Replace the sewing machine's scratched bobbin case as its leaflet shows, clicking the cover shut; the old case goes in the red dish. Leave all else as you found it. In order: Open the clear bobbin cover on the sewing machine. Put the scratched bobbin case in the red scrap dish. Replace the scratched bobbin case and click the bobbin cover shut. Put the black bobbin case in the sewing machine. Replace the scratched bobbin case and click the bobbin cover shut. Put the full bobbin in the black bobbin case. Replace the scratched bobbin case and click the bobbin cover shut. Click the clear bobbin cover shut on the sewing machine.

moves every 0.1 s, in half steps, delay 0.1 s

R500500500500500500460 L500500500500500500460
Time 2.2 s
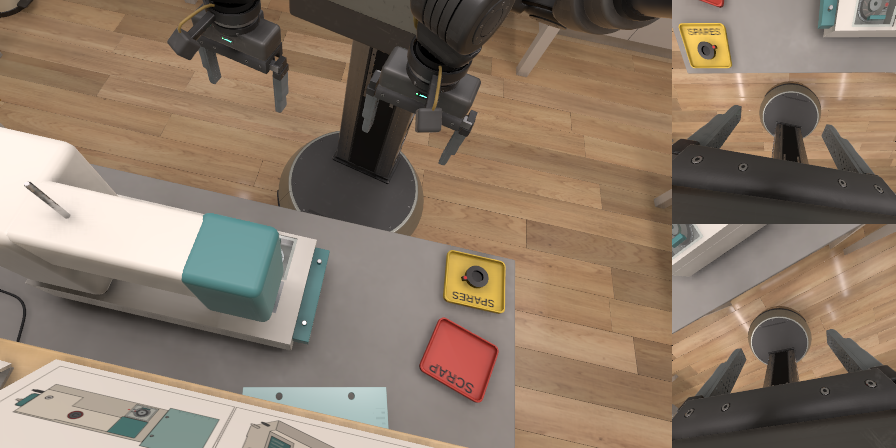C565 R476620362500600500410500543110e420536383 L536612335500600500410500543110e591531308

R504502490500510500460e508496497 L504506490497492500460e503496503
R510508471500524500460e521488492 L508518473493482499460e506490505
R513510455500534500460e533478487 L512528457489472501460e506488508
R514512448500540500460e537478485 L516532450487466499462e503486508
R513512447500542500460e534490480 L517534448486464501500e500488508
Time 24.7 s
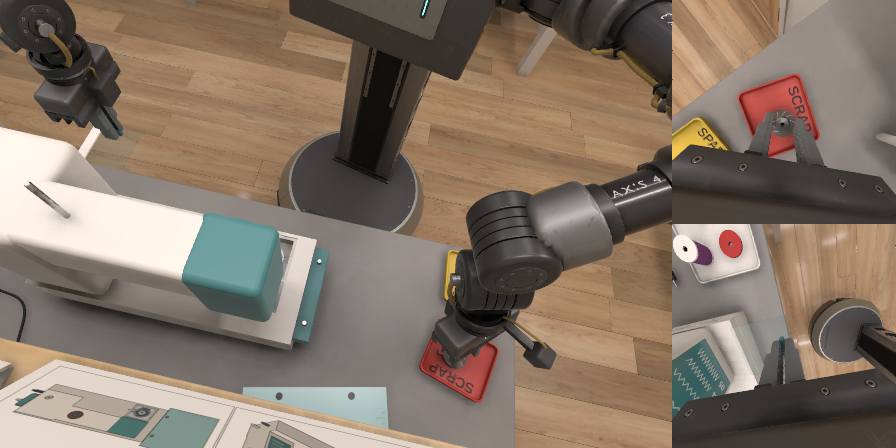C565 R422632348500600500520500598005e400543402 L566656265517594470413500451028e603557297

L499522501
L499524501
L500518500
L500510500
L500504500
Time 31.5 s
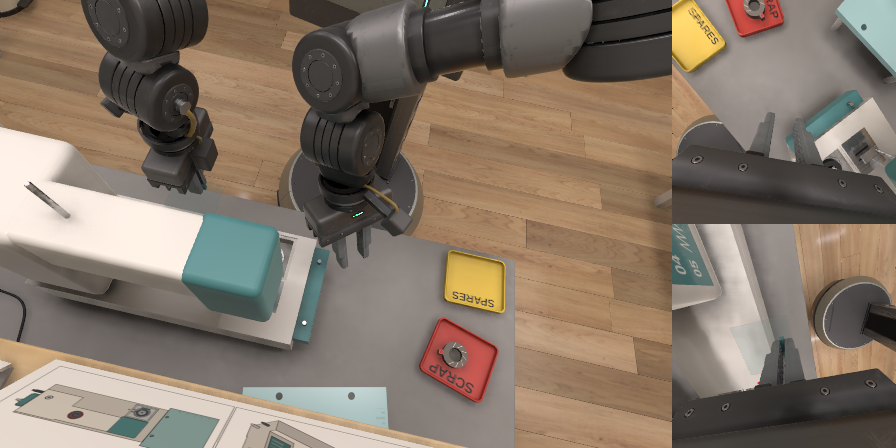C565 R463636324498600503521497598005e434545367 L526637299516594470413500451026e565536310

R603510439501498501500 L609496493
R595512445501498501500 L589498494
R578514455 L562498497
R548524470 L533498500
R522530485
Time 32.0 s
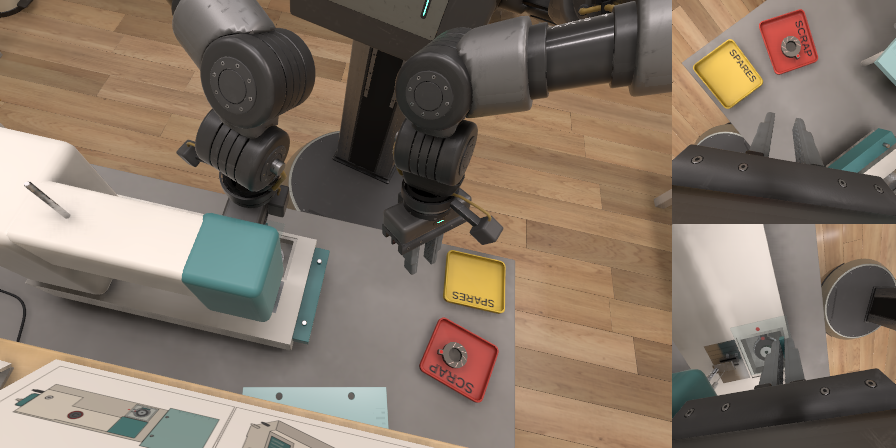C565 R486639310497600505520495598005e457550356 L548637297516594470413500451026e583535306

R504524496
L497500500
hold
hold
hold
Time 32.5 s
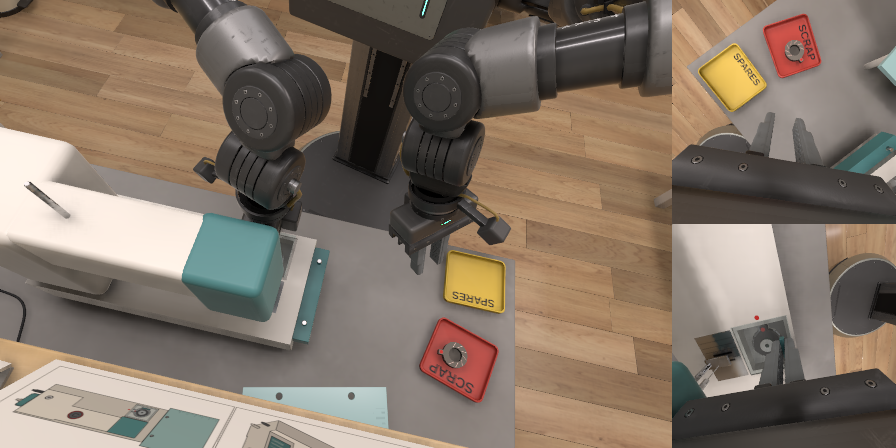C565 R487643309497600505520496598005e458553356 L548637297517594470413500451026e583535306

R500504500
R500506500501502501500
R503506497
R505502494500500500500
R504506496496500496500
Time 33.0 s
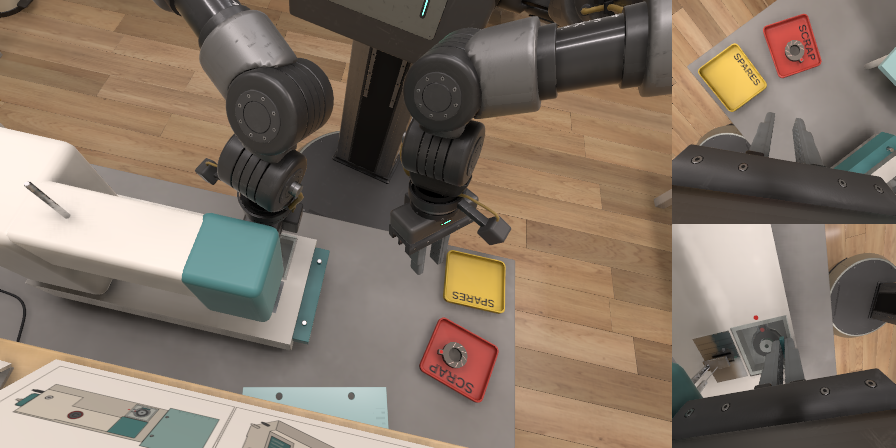C565 R488644309496600506521495598005e459554355 L548637297517594470413500451026e583535306

R501510499494500492500
R500518500497500492500
R500524500503500494500
R500522500
R500518500
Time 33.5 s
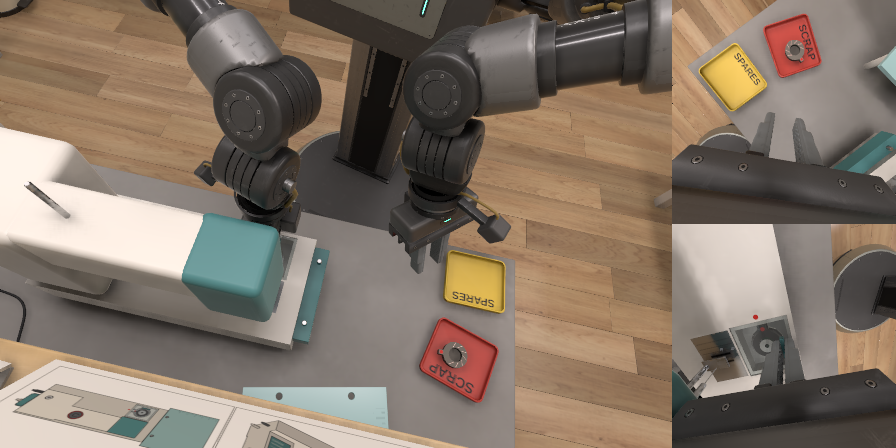C565 R488645309501600503521497598005e455555355 L548636298517594470413500451026e583535306

R500508500499498501500
R500498500496498502500
R500496500494500500500
hold
hold
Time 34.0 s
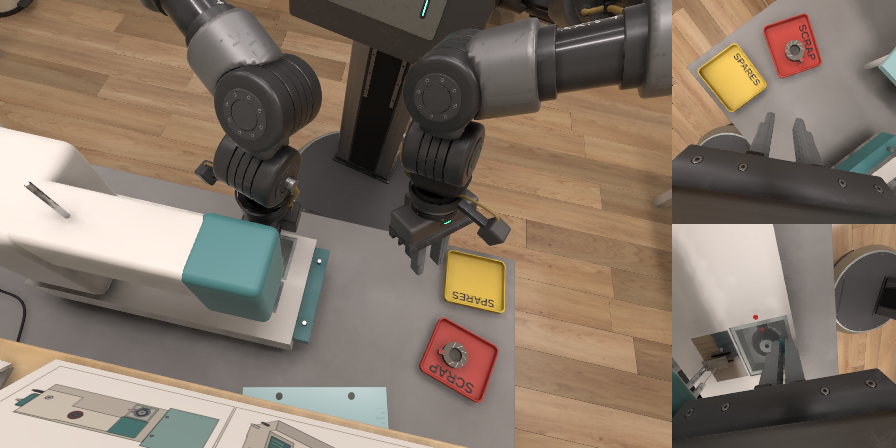C565 R488645309500600501521499598005e454554356 L548637297517594470413500451026e583535306

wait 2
R500498500500500500519
R501494501500500500540
R502474504500500500540
R503448511500500500540
R506430535500500500538
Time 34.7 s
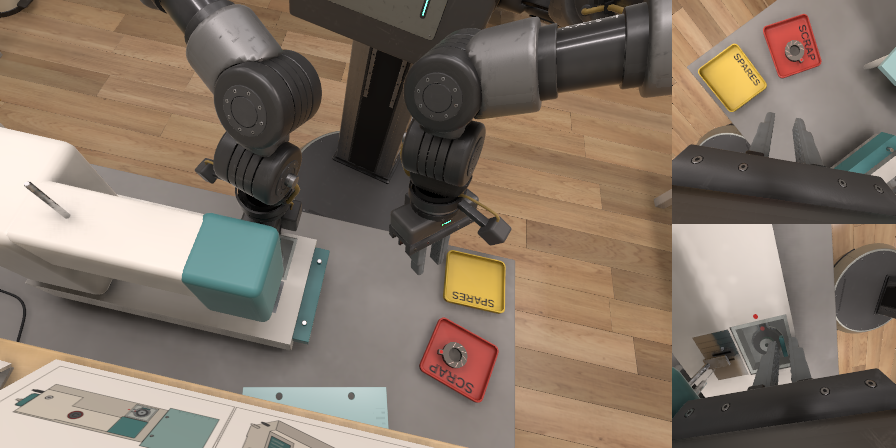C565 R488642309500600500521500598029e453551357 L548637297517594470413500451026e583535306

R512428559
R512440562
R510456549
R504478525
R502492510
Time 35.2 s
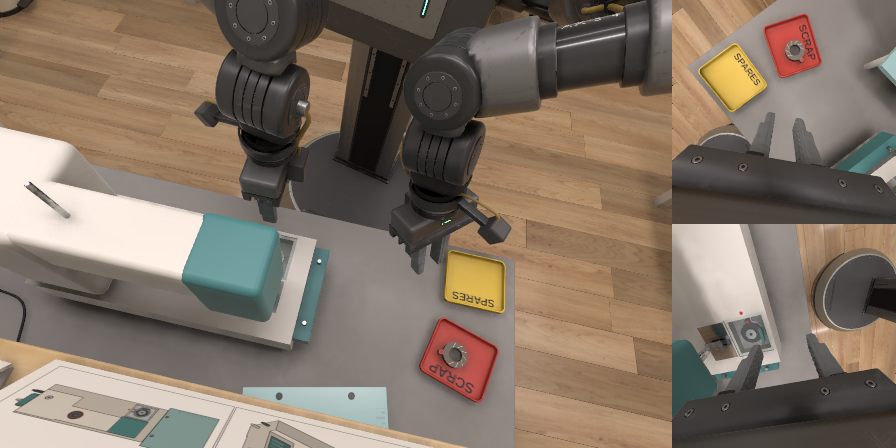C565 R490627321500600500521500598060e448541363 L548637297517594470413500451026e583535306

hold
hold
hold
hold
hold
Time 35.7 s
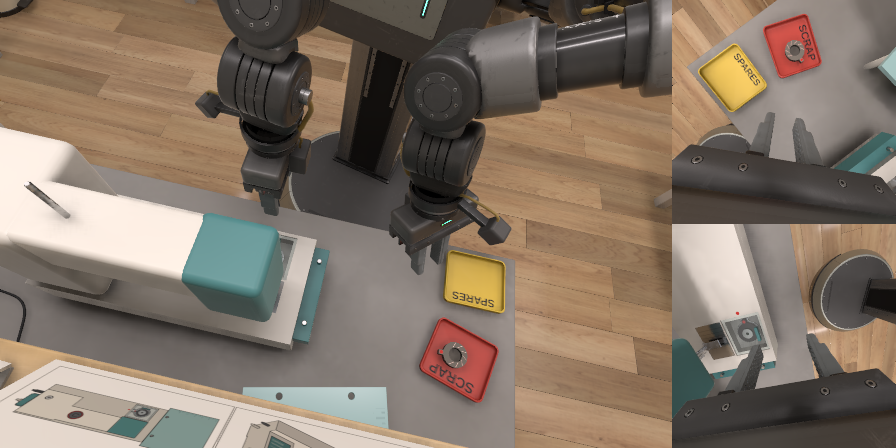C565 R490627321500600501521500598060e448541363 L548637297517594470413500451026e583535306

hold
hold
hold
hold
hold
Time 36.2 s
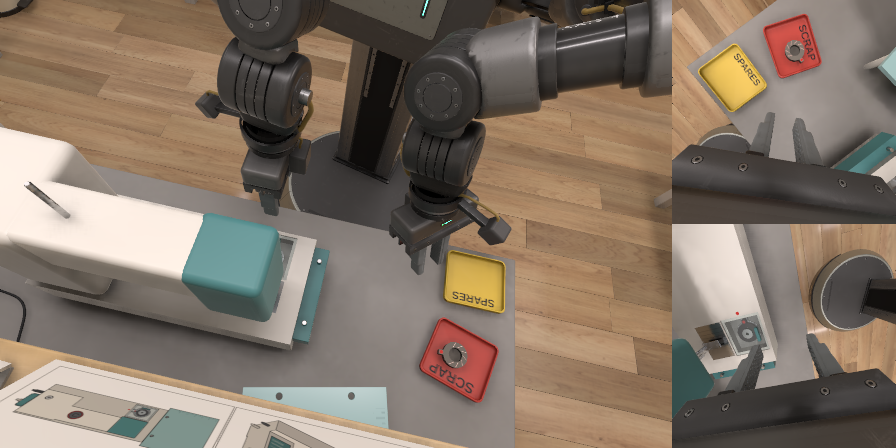C565 R490627321500600501521499598060e448541363 L548637297517594470413500451026e583535306

done
